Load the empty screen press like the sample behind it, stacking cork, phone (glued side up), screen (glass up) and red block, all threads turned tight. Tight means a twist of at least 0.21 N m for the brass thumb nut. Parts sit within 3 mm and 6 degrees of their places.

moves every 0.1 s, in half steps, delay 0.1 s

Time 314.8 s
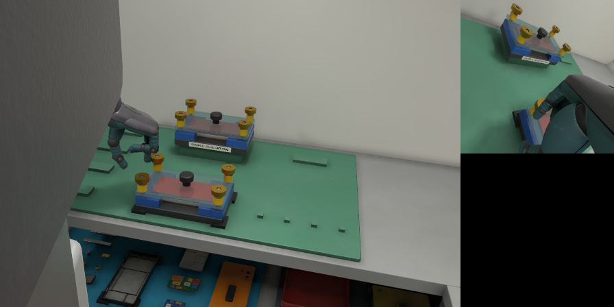C528 R455614451500600500584500554018t515520622i516569623m506537586r491531578l482532570e435557408

R499498526i499506500
R497498521i499507500
R497498513
Ri500501500
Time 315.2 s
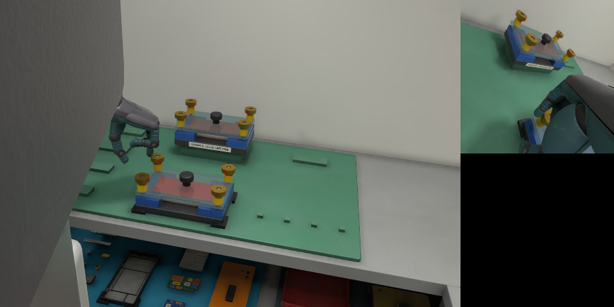C528 R455613456500600500584500554020t515520622i515575623m506537586r491531578l482532570e434557413

hold
hold
R502486501
R502474501
R500470500
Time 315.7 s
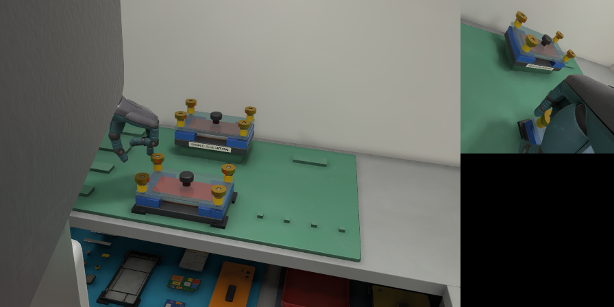C528 R455612456500600500584500554021t515520622i515575623m506537586r491531578l482532570e434556414

R500476500
R502486501
hold
hold
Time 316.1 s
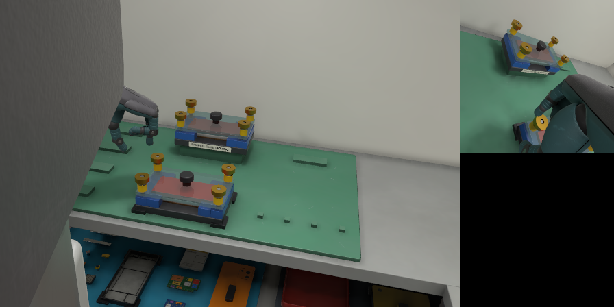C528 R455607456500600500584500554021t515520622i515575623m506537586r491531578l482532570e434552413

hold
Rt500499500i500501500m500500501
Rt500493501i501509500m499505511
Rt500482502i504518499m498519527
Rt500478501i507524497m498549534
Rt500477499i506519496m501556524
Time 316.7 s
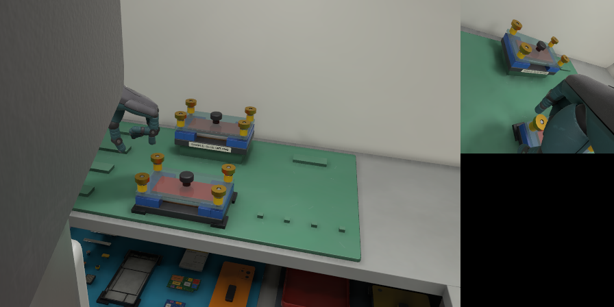C528 R455607456500600500584500554036t515513623i517584623m505543600r491531578l482532570e434552413

Ri505511497m502542509
Ri502504499m502525500
hold
hold
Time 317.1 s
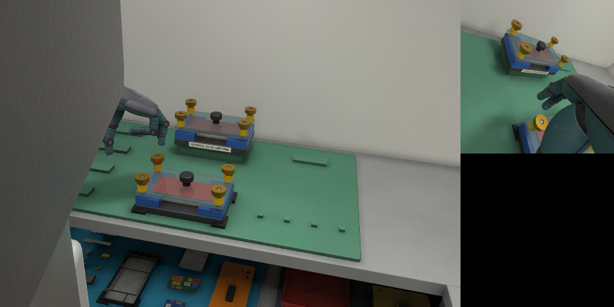C528 R455607456500600500584500554093t515491622i524603619m506599624r491531578l482532570e434552413

R503494503500484500500t500504500i500497501m500495500
R507488504500464500500t500507500i500494502m500490500
R512490505500442500500t500510500i500491503m500489500
R515498505500428500500t500510500i500490503m500490500
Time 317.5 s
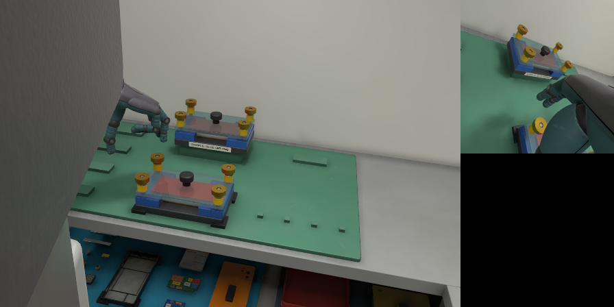C528 R455606456500600500577500564091t515494622i524601620m506599623r491531578l482532570e437551411

R515502505500420500500t500511500i500490502m500490500
R517504504500418500500t500511500i500490501m500489500
R517506504500418500500t500510500i500489501m500489500
R517506502502418501500t500508500i500489500m500495500
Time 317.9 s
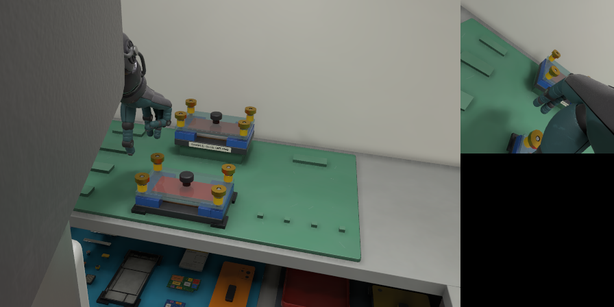C528 R458606457501600499531501595065t515507622i524588623m506586623r491531578l482532570e450550405

R516506500500418503500t500506500i500496500m500495500
R516506500500416503500t500506500
R516506500499416502500t500499500i500498500
R515506497499420502500t500500499
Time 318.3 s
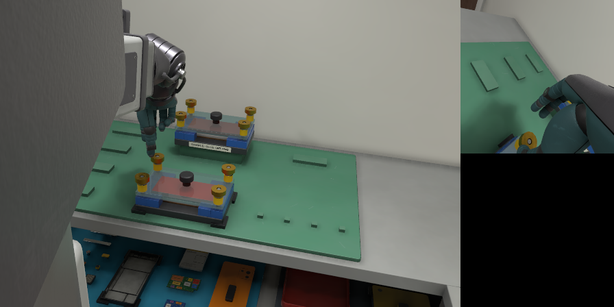C528 R461607457501600500472500596048t515516622i524579623m506578623r491531578l482532570e466552408

R511508496500426503500t500502500i500498500
R508508497500434503500t500504499i500499500m500497499r500500499l501500500
R508506497499446502500t500499500m500500499r500500499l501500501
R507506498497456500500t500498500r500500499
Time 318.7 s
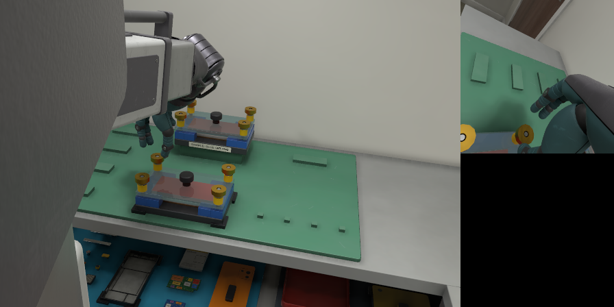C528 R464608456501600501427500568044t515518622i524577623m506577623r491531578l482532570e478553416

R506506500497470500500t500500501m500501500r500499500
R503506500499482502500r500499500
Rt500502500r500500499
Rr500500499
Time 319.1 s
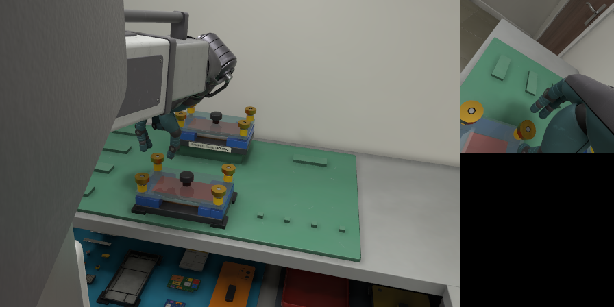C528 R465609455500600500413500548045t515517622i524577623m506577622r491531579l482532570e482554422

hold
hold
R500516503498500499500t500503500i500495500m500497501
R499530504t500505500i500494500m500496500
R499524504i500493500m500495500
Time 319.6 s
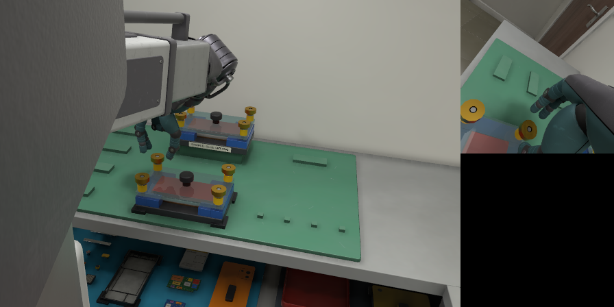C528 R465611455500600500412500548042t515519622i524576623m506576623r491531578l482532570e482555423

R500508503t500504500i500493500m500495500
Rt500504500i500493500m500495500
Rt500504500i500493499m500495500
Rt500505500i500493499m500495500
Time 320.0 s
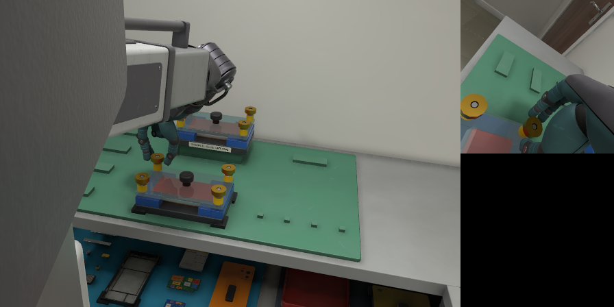C528 R465614456500600500412501548029t515524622i524567623m506570623r491531578l482532570e482558423

Rt500505500i500498500m500495500
Rt499505500m500495500
Rt499500500m500495500
Rt500506498i499494499m500497499
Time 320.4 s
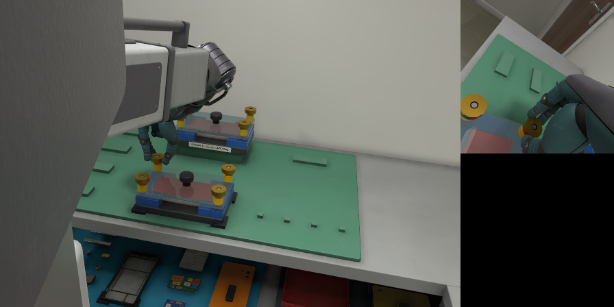C528 R465614456500600500412501548022t515528623i524565623m506565623r491531578l482532570e482558423

Rt502517494i498489497m500493496r500499496l501500498
R503502500500502500500t503526489i498485496m500488494l501499496
R502500501500518500500t503527489i498484496m499487494r500499496l502499496
R500500500500540500500r500499496l502499496
R500500500500570500500r500499496l502500496
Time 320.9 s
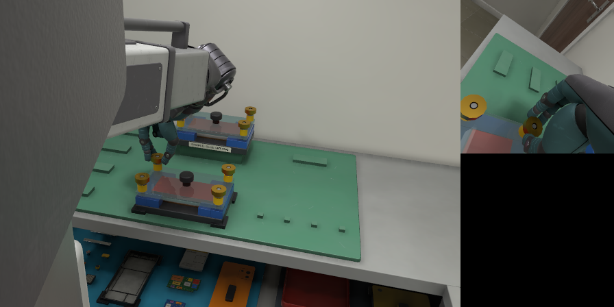C528 R465614456500600500415501552018t515530622i524564623m506563622r491530575l483531567e482558422

R500500500501592498500t505526489r500499496l501499496
R500502500500602497500t506526489r500499496l501499496
R500502500500606497500t507526489r500499496l500500497
R503500500501606498500r500499496
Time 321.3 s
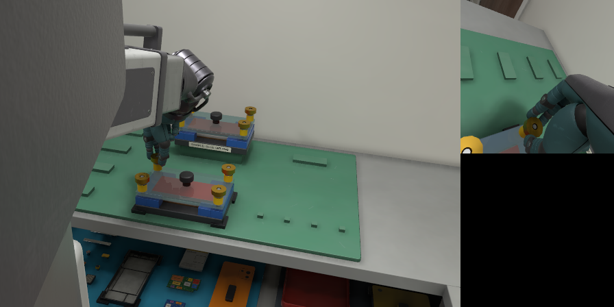C528 R465614455500600499451501587017t513530622i525563623m505563622r492529572l484530562e471557409

R500500500501606498500r500499496l500501498
R500500500500604500500r500500496
R499500502501604498500
R499500502501606498500i496484496r500500497l500500499
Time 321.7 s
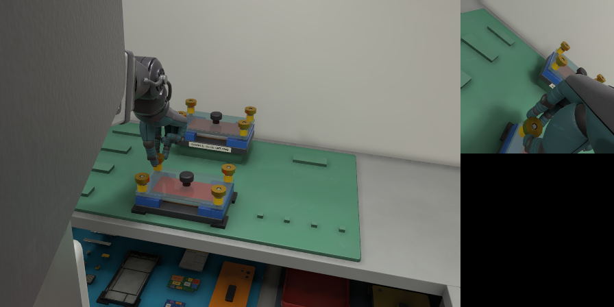C528 R465614455499600498535502594017t514530622i525563623m505562622r492528567l483531558e455557405

R500500503501606498500
R500500503500606497500
R500500503500606497500
R500498503500606497500t507527489m501490496r500501498
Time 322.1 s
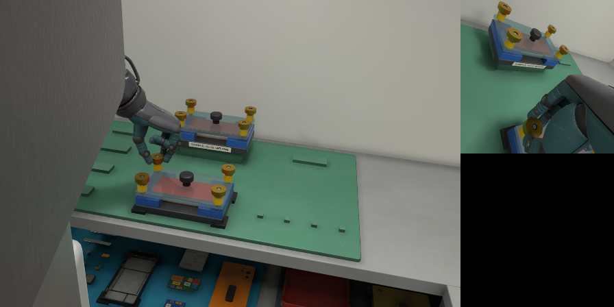C528 R465614455498600501590501543018t514530622i523563623m505562622r492528565l483531557e442557416

R500498503498606499500
R500500503498606499500
R500498503500606500500
R500498503500606500500
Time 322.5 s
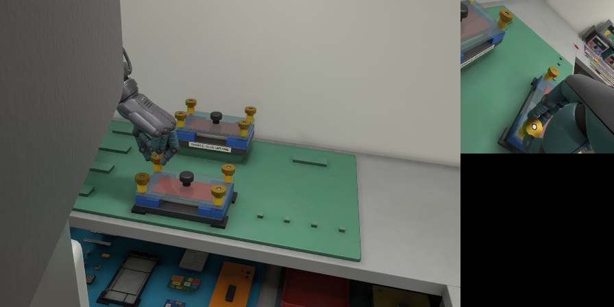C528 R465614455500600502597501478018t514530622i523563623m506562622r492529564l483531557e438558435

R500498503500602500500
R502498504498586499500
R502498504497564500500
R500498503499536502500
